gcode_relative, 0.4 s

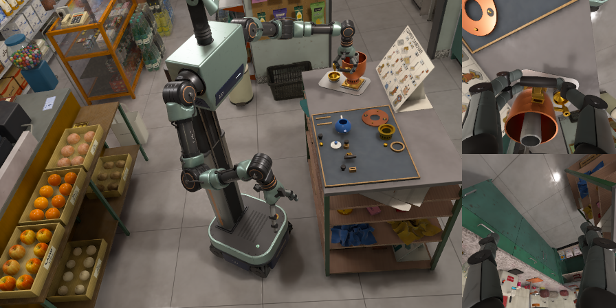R 522 -350 1142, 29 0 -96, 0 100 0, 126, tips 0 -75 146, 12 74 147, -12 74 147. L 394 665 1063, 0 -3 -100, -100 -7 0, 50, tips 0 34 145, 12 -34 146, -12 -33 146. Base. Camera 941 -1006 2268, -48 53 -70, 84 51 -19

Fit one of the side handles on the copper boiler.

T1 G91 G1 X-0.5 Y0.6 Z0.4
T2 G91 G1 X-5.5 Y33.5 Z6.3 A-0.3 B0.0 C-7.2 S35.3
